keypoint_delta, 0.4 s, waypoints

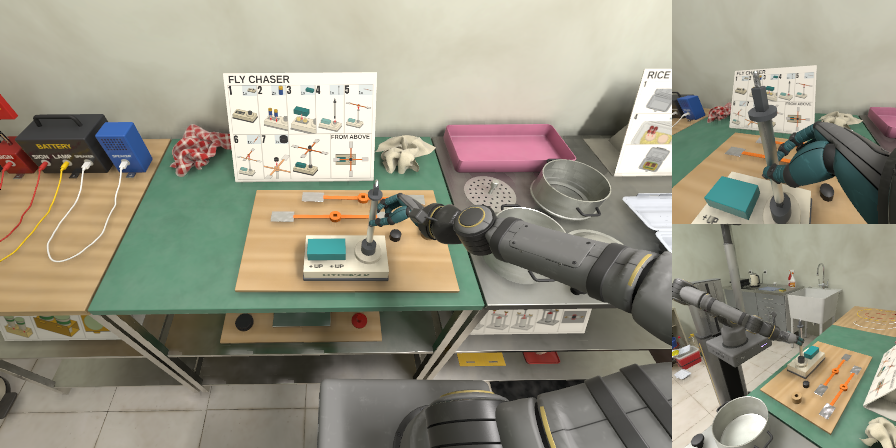R 84 522 442, -76 65 6, 7 0 100, 2, tips 20 29 106, 19 52 104, 5 37 62. Base. Head 1 50. Camera 698, 0 77 64, 100 0 0

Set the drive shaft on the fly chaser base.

R501509501498498502498498494t501510497i499492497m500500500 B500500500 E500500
